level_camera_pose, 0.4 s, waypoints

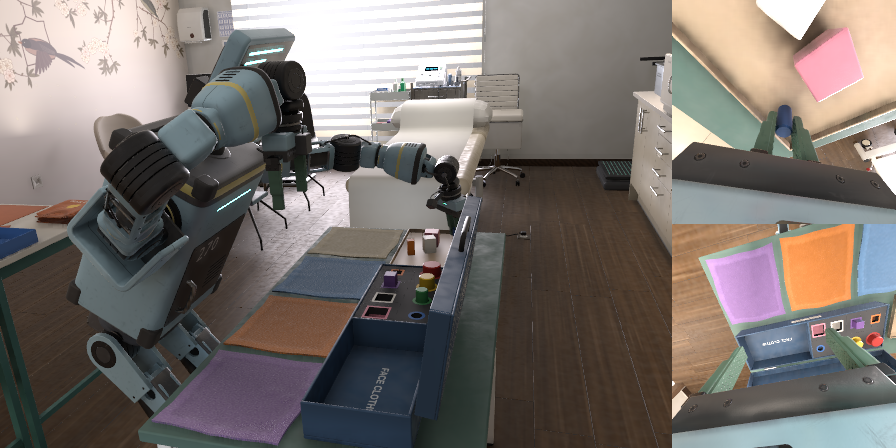R -104 287 1049, 0 100 0, 29 0 96, 110. L 333 617 1685, 15 98 8, -43 0 90, 21. Base. Camera 654, -2 32 95, 100 7 0
R474572512500600500529500596110 L583654671515598508457500590021 B500500500

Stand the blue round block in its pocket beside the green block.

L583653671516598508457500590014
